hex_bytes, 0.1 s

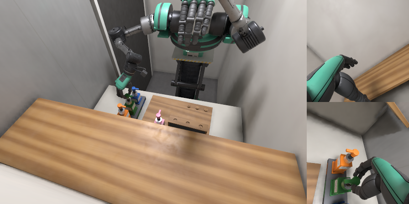R -206 661 581, -2 100 3, -75 1 -66, 19, tips 15 29 124, 23 62 126, 6 63 125, -10 43 56, -22 41 51. L 71 230 394, -14 87 -48, 24 50 83, 96, tips 15 12 123, 21 -106 124, 4 -106 125, -13 -107 122, -28 -104 102. Base. Camera 855, -6 78 62, 100 8 0

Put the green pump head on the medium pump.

806805824800800800F4E7FE8247F37FC7E87F68017E97FE800800800800800800800800800800800800000800800800800800800800800800800800800800800800800800800
